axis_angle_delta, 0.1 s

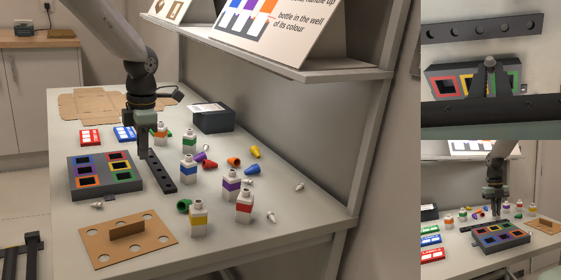R 471 121 75, -1 0 -100, 0 -100 0, 11. Base. Camera 292 -695 465, 37 84 -39, 92 -38 5

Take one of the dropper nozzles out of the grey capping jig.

position: 5.4 0.9 -1.2; rotation: 0.12 -0.99 -0.07 0.6; gripper: 0.1
